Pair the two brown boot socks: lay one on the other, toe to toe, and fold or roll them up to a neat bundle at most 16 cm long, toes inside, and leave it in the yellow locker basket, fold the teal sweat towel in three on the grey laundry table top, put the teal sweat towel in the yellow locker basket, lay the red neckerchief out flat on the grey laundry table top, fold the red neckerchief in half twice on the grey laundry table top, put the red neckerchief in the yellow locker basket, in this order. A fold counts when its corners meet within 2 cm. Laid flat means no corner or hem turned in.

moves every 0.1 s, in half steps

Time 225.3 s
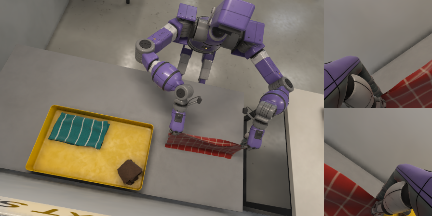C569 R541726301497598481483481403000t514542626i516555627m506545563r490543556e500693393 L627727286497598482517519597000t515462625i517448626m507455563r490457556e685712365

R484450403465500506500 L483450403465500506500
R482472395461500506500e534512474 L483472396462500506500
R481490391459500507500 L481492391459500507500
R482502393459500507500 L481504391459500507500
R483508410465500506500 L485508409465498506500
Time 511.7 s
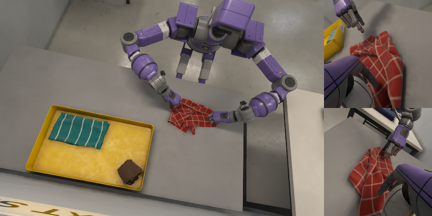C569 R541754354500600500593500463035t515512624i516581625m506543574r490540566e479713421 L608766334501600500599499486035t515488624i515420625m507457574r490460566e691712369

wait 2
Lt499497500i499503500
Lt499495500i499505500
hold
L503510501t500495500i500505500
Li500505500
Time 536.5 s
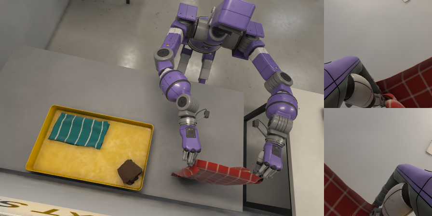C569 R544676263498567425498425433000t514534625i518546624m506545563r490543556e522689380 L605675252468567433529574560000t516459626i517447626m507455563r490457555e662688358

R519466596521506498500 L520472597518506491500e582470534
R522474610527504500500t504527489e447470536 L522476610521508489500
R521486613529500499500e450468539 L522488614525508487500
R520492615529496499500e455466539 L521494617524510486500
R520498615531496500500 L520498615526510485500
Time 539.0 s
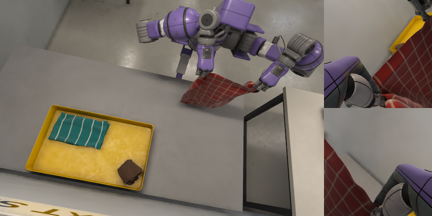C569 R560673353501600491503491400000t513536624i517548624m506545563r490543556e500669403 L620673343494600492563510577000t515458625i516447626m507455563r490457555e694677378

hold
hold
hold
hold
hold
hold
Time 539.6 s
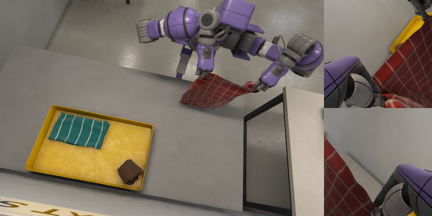C569 R560673353501600491503491400000t513536624i517548624m506545563r490543556e500669403 L620673343494600492563509577000t515458625i516447626m507455563r490457555e694677378

R498516487 L498514487
R496532471498500501500 L496530471
R492542439494500501500 L490538440497498504500
R486540415487502502500 L486538415491496509500
R482540399484502499500 L483538401488494511500
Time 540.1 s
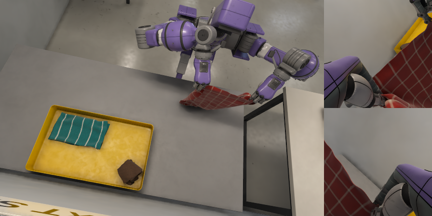C569 R558681338500599485502485401000t513536624i517547624m506545563r490543556e500675400 L618681328491599488561515578000t516458625i516447626m507455563r490457555e693682375

R482538395482502500500e500534482 L483538396486492512500
R482540399480502501500e501532484 L483540396485492510500
R483546401479504499500e502540481 L484546398483492511500
R484558407479504499500e500546482 L484558407481492512500
R484572412478504500500e494554488 L485572413481490512500
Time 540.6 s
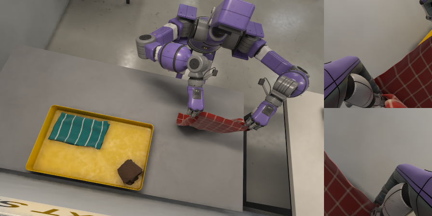C569 R554694312499595469500469405000t513536624i517547624m506545563r490543556e500685395 L613694302483595474554531579000t516458626i516447626m507455563r490457555e690690370

R485580418475502499500 L487580417481492512500
R484584420475502499500 L486582420479492513500e498548492
R485582422478502500500 L488584423479492513500e496544493
R488584423479502499500 L488584423481492512500e487550488
R489586425479502499500 L487586426483494511500e478552484
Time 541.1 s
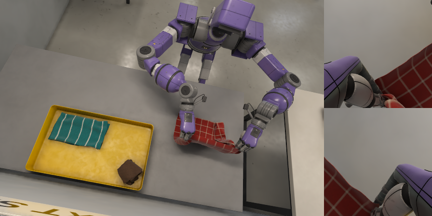C569 R550716290498588452498452412000t513535624i517547624m506545563r490543556e501701391 L609716280476588458544548576000t516458626i516447626m507455563r490457555e688703367

R487588426482502500500 L488588428485496510500
R487588430485502501500 L487586430484496508500
R487594430484502499500e535560480 L488592428486494507500
R487592430482502500500e540560482 L490590431486494507500
R487592435482502500500e549564482 L489592434484494508500
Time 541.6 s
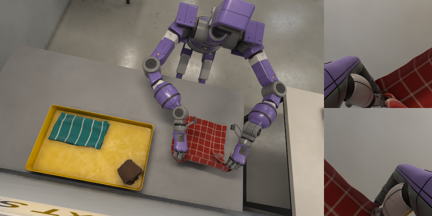C569 R546740271497580440497440420000t512535624i517547624m506545563r490543556e509716386 L606740261472580447538560571000t516459626i516447626m507455563r490457555e678717362

R490590445482504500500e553568485 L491590442484494508500
R491580455482504500500 L493580454486494507500
R494562467487502500500 L495562469488494506500
R495544478489502501500 L497544477491496505500
R496532484492502502500 L499534480493496504500
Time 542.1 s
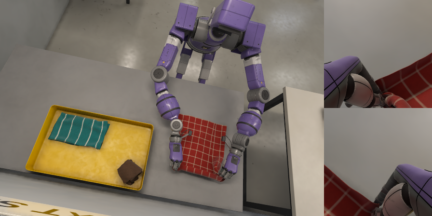C569 R545756261495572431496431428000t512535624i517547624m506545563r490543556e522730383 L604756251470573438532569565000t516459626i516447626m507455563r490457555e664732361

R497528486494502501500 L499526485495496503500
R497516490 L498516492
hold
hold
hold
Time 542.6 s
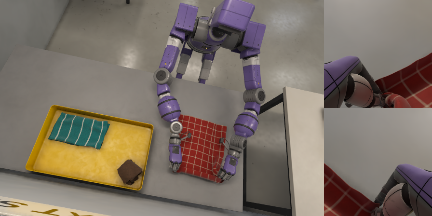C569 R544759260495571430496430429000t512535624i517546624m506545563r490543556e527733382 L604759250470571437530570565000t516459626i516447626m507455563r490457555e660735361

hold
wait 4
R501500502
R501500506 L503500505 B502500500
R501502511 L504500512 B506500500
R502502517 L504502516 B509500500
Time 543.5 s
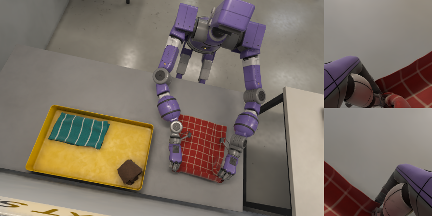C569 R544759260495571430495430429000t511536624i518546624m506545563r490543556e525734382 L604759250470571436530570565000t516459626i516447626m507455563r490457555e661736361

R503502519 L505502518 B511500500
R504500525 L505502524 B513500500
R505500527 L507500528 B514500500
R505502527 L505502527 B514500500
R504500525e476502514 L505500524 B514500500
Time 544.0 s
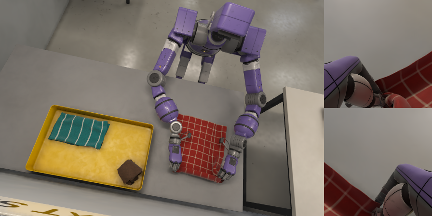C569 R544759260495571430495430429000t511536624i518546624m506545563r490543556e517736379 L604759250471572437530570565000t516459626i516447626m507455563r490457555e666742359

R503500523e479500513 L505500522 B513500500
R505500518e484502513 L505500518 B510500500
R503502514e488504508 L504500516 B507500500
R502498508 L503498510 B504500500
R500498504
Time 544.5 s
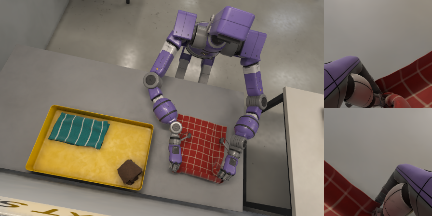C569 R544759259495571430495430429000t511536624i518546624m506545563r490543556e512737377 L604759250471571437530570565000t516459626i516447626m507455563r490457555e668744357

hold
hold
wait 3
R500500500 L500500500
hold
hold
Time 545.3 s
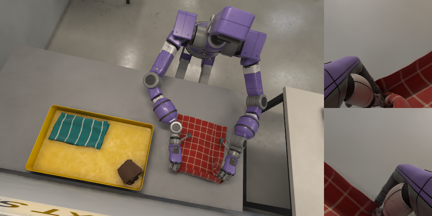C569 R544759260495571430495430429000t510536624i518545624m506545563r490543556e512737377 L604759250470571437530570565000t516459626i516447626m507455563r490457555e668744357

hold
hold
hold
hold
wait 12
R500504496520500499500 L497502495516500492500
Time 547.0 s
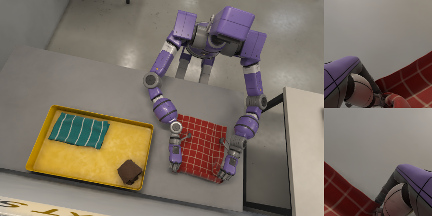C569 R544760260495572431495431428000t509536624i518545624m506545563r490543556e512737377 L604760250471573438531569566000t516459626i516447626m507455563r490457555e668744357

R499508489539500498500 L495506489535500485500
R499508485550500497500 L496508484546500479500
R497510486556500496500e545434457 L498512483551498476500
R499508485554500495500 L496506484551498476500
R501510488547500496500 L496506488544500480500
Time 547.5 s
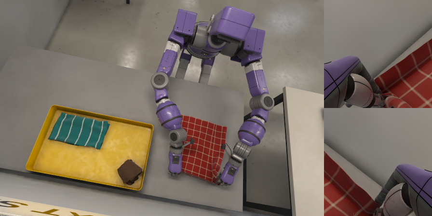C569 R544763257497594466493466406000t509537624i518545624m506545563r490543556e521721367 L603763247486594469539534586000t516458626i516447626m507455563r490457555e660722345

R502504495530500498500 L496502496528502488500
R503500501513500498500
hold
R500500500
L499502498
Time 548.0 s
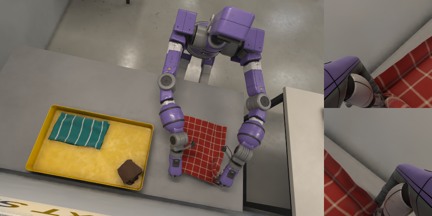C569 R544763257499598479493479402000t509537624i518545624m506545563r490543556e530717364 L603763247491598481541521589000t515458626i516447626m507455563r490457555e652718343

hold
hold
hold
hold
hold
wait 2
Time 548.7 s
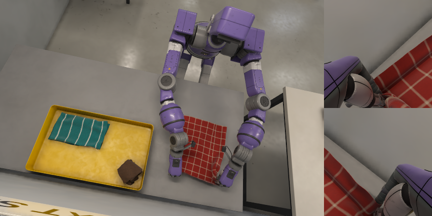C569 R544763257499598479493479402000t508537623i518545623m506545563r490543556e530717364 L603764247491598481541521589000t515458626i516447626m507455563r490457555e652718343

hold
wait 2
Rt509522491i504481489 L500498500t502474489i505528487
R497500499500498500500t508511496i501495497m500499503r500498503 L500498500502500499500t501488495i502514494m500501503r500501503
Rt507493500i498520503m500499506r500497506 Lt500510499i499490500m500502507r500501505
R499500498t507483501i497528502m500498509r500499506 Lt501517499i499480500m500501507r500504508
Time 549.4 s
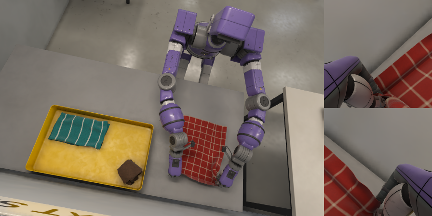C569 R544763257499598479494479402000t509537623i518548624m506544566r490541559e530717364 L603763247491598482542520589000t515460625i516446626m507456566r490458558e651718343

R500500496498500501500t507480501i497526501m500499508r500498507 L501500497498498501500t500522499i499478499m500500505r500502507
R501498493496500500500t502487501i499515500m500500505r500499505 L501500493496498502500i499485499r500501505
R497498490491500500500t500495500 L501500488493500504500t499508500i499495500m500500502
R493500486487500502500 L501498484489500505500m500500504
R490500480485500501500t500501500 L503498479485500505500i500501500
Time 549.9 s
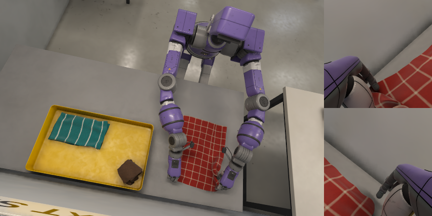C569 R543763254498596472494472404025t515519624i515575625m506543574r490540566e530718364 L603763244489596475540527587025t515481625i515425626m507456573r490460566e651719343

R491498478482500500500 L503498476481500507500
R488496477479500502500i500499500 L504498473480500510500
R486496473477500503500 L505496470480500510500
R485496474478500500500 L503494471481500507500
R486496476480500501500 L504496473481500507500
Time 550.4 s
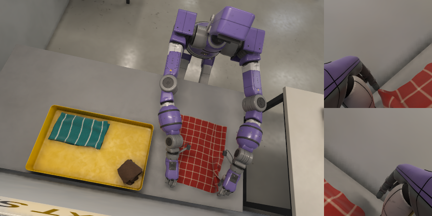C569 R539762247497589455494454411024t515520624i515574625m506543574r490540566e532721364 L604761236481589459538545581025t515481625i515426625m507456574r490460566e649722344

R487496479482500500500 L506496477484500508500
R492492484485500501500 L505494479486500507500
R495480489 L504482487
R495466494 L502466495
R496442504503500501500 L504440504504500498500
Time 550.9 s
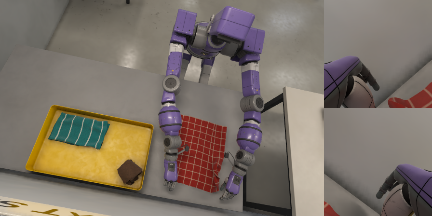C569 R538756243497585448495448415024t515520624i515574625m506543574r490540566e536720363 L605756232478585453536552577025t515481625i515426625m507456574r490460566e646722343

R497426520509500500500 L508424516507500496500
R496416540515500499500e411458518 L515416537512500494500
R500418558521500498500 L519418555521500492500e579448509
R502424575526500498500 L525424571524500490500
R504432588528500497500 L524432582526500489500
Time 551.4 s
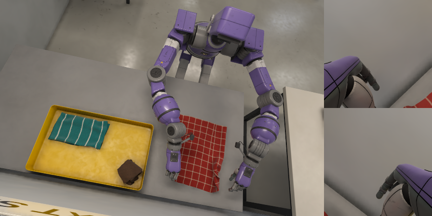C569 R537735258497593462494462408024t515520624i515574625m506543574r490540566e515709368 L610735245485593466539537584025t515481625i515426625m507456574r490460566e664711345

R507444593530500498500 L523444589528500488500
R510456591530498498500 L520454588528502488500
R513468583528498497500 L517468583526502489500
R510482569521500498500e475474517 L511480571521502492500
R508490547515500499500 L507488548512502494500
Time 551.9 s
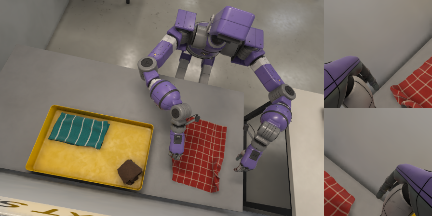C569 R540726280499598482493482402024t515520624i515574625m506543574r490540566e504701374 L615726267493599485541517590025t515481625i515426625m507456574r490460566e676703349

R506494530511500499500 L503494532509502495500
R505498513 L501498515
hold
hold
hold
L485516501504496500500
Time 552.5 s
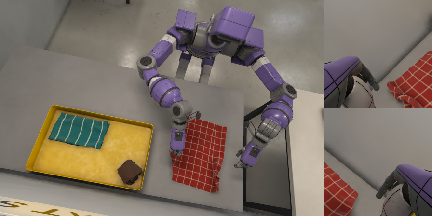C569 R541726283499599486493486401024t515520624i515574625m506543574r490540566e503700375 L615725270495599487542514590025t515481625i515426625m507456574r490460566e678702350

L472532503510490497500e477498489
L462548504512486494500
L454554503515484495500
L453560504517484494500
L453558504515484495500
